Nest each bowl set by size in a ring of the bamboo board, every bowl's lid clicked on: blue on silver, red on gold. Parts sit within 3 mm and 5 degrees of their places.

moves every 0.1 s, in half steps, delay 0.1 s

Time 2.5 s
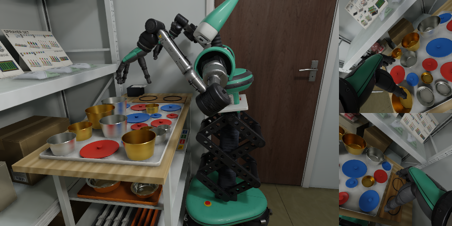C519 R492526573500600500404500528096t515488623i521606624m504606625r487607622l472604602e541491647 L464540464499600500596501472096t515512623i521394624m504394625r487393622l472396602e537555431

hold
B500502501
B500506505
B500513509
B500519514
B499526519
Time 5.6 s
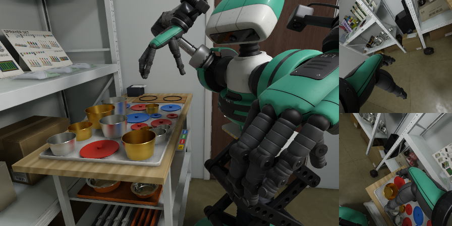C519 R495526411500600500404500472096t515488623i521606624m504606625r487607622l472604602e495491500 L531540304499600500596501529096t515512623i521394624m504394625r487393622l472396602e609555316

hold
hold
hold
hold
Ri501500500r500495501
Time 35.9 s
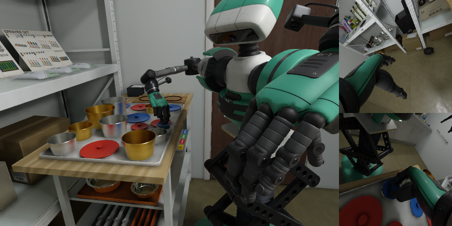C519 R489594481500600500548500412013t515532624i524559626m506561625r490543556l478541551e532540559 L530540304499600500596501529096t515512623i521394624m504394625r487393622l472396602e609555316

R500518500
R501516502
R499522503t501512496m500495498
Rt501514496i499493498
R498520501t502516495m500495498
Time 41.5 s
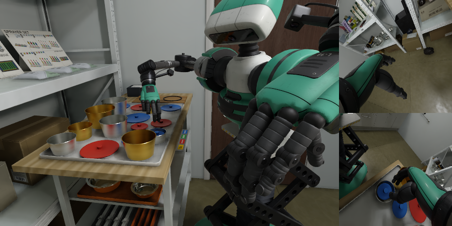C519 R482579459500600500515500401028t515525625i524568625m507568625r490540566l479539559e518535553 L530540304499600500596501529096t515512623i521394624m504394625r487393622l472396602e609555316

hold
Rt500499500i500502501
Rt500491501i499511502m499492496
Rt500478502i496524502m498479478
Rt500469499i494531498m499478462
Rt500473497i494524496m502486462
Ri495513497m501495477
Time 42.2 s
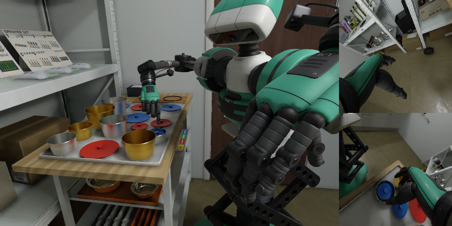C519 R482579459500600500515500401063t515495625i518601625m506544587r490540566l479539559e518535553 L530540304499600500596501529096t515512623i521394624m504394625r487393622l472396602e609555316

hold
Rm500500495
Rm500501496
R490494500500504500500t501505501i500495501
R473484499500510500500t501510501i500489501
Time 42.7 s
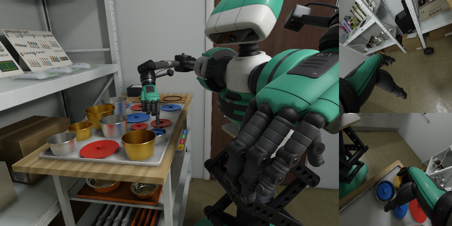C519 R481579459500600500514500401068t515490623i515602625m506543575r490540566l479539559e518534553 L530540304499600500596501529096t515512623i521394624m504394625r487393622l472396602e609555316

R442482501501518502500t500513501i500488501
R411490500501526502500t500511498i500492498
R393508500503532501500t500510493i500491490
R392528501503532501500t500512485i500489483e461490475
R413552501501528502500t501510485i501490485
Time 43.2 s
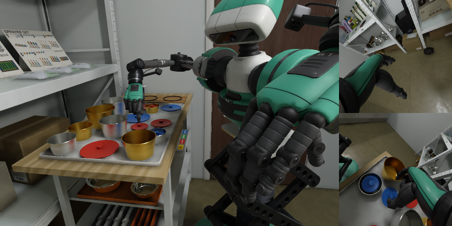C519 R460579459501600501492502400037t516510617i515581616m506543575r490540566l479539559e510533548 L530540304499600499596501529096t515512623i521394624m504394625r487393622l472396602e609555316

R446576503499524503500t501510490i501490492
R477586501501516502500t500508497i500498500
R494578502t500503498i500499499m500500499r500500499
R500554500t500501499i500497499r499500500
Rt501502499i501494499
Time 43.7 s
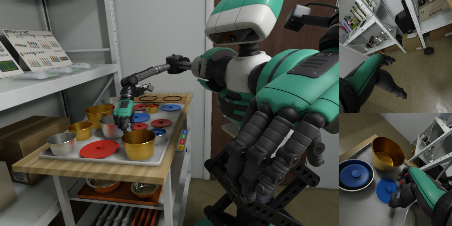C519 R453596459501600502481502402024t516520607i516574608m506543574r490540566l479539559e507535546 L530540305499600500596501529096t515512623i521394624m504394625r487393622l472396602e609555316

hold
R500498500t500503500i500498500m500500501
R500500500t500502500
Rt500500499i500499500
Rt500502499i501496499m500500498r500500499l500500499
Rt500501500i500501500m500500499r501500500l500500501
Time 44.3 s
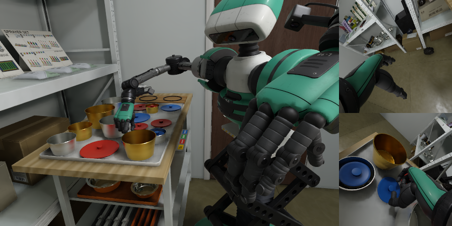C519 R453597459500600502481502402018t517523606i517569608m506543575r490540566l479539559e507536546 L530540304499600500596501529096t515512623i521394624m504394625r487393622l472396602e609555316

Ri500501500l500500501
R501508502m500500501r500500501
R501526502
R501538502t501505500i501495500
R500536500
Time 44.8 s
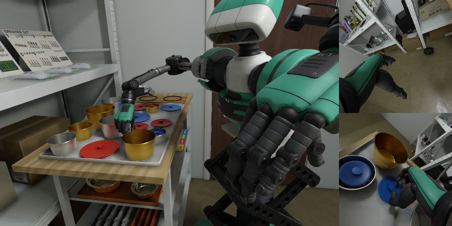C519 R453601459500600502481502402017t517525606i517569607m506543574r490540566l478539560e506537546 L530540304499600500596501529096t515512623i521394624m504394625r487393622l472396602e609555316

R500524500i500495500
Rt500502500i500495500
Ri500495500
R501502502t499497500
Rt500501499i500499499r500500499l501500499
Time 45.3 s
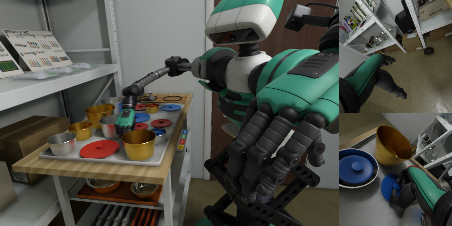C519 R453605459500600502481502402009t517529607i518562608m506543574r490540566l478539560e506537546 L530540304499600500596501529096t515512623i521394624m504394625r487393622l472396602e609555316

Rt501505498i501497498m500500497r500500497l501500497
R501490502t501508497i501495497
R500468500m500500497r500500497l501500497e501486502
R499438498t500507498i501493498m500500497r500500497l501500497
R500414500i501492497m500500497r500500497
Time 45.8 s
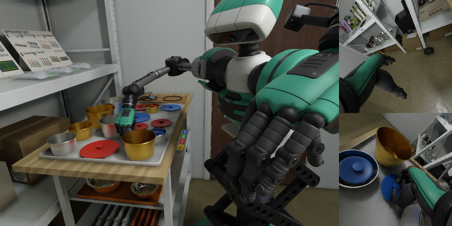C519 R453601459500600502481502402007t518531606i518562607m506543571r490540563l479539556e507535546 L530540305499600499596501529096t515512623i521394624m504394625r487393622l472396602e609555316

R507404500500496500500m500500497r500500497l500500498
R522414500500490500500m500500497r500501497l500500498
R545436498500484500500
R568464497502480499500m500500497r500501498l500501498
R590486497501478497500
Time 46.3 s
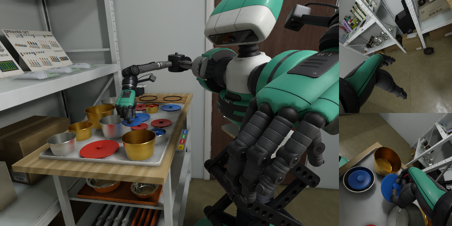C519 R459581459499600502488502401006t518531606i518561608m506543566r490541558l479539553e511533549 L530540304499600500596501529096t515512623i521394624m504394625r487393622l472396602e609555316

R601500496499478498500
R593510497499480498500m500501498r499501499l500501499
R568516500499484498500
R539514500501490497500
R516508499m500501500r500501499l500501499
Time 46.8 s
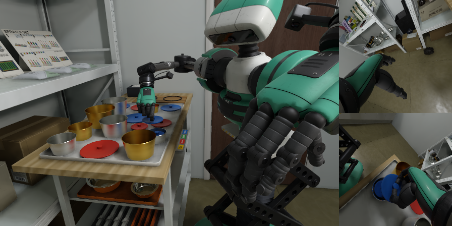C519 R480582459499600502505502400007t518531606i518561608m506544563r490542557l478541551e518536554 L530540305499600500596501529096t515512623i521394624m504394625r487393622l472396602e609555316

hold
hold
hold
hold
R501514502500498500500t501508496i502490496r500501500
R501532502t501509496i502490495
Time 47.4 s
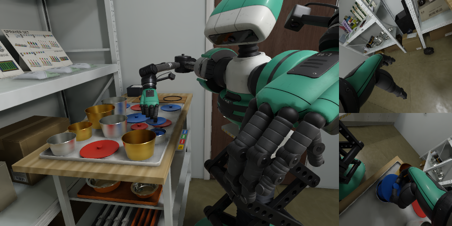C519 R481583458500600502506502400007t518531606i518561608m506545563r490542556l478542551e518536554 L530540305499600500596501529096t515512623i521394624m504394625r487393622l472396602e609555316

R500546500
R498548501
R500540500
R500530500
R500522500e498496501
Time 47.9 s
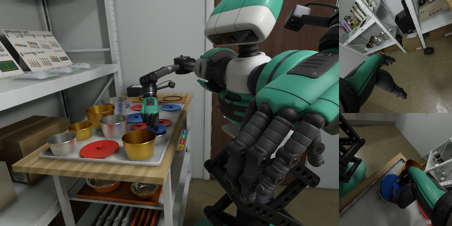C519 R481594458500600502507502400007t518531606i518561608m506545563r490543556l478542551e517537553 L530540305499600500596501529096t515512623i521394624m504394625r487393622l472396602e609555316

R500520500
R501520502
R501524502
R501522502
R501520502502500499500
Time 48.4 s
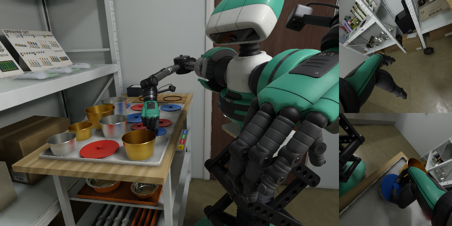C519 R481596458499600501507501400007t518531606i518561606m506545563r490543556l478542551e517537553 L531540305499600500596501529096t515512623i521394624m504394625r487393622l472396602e609555316

hold
hold
R501492502
R500462500504500499500
R499432498
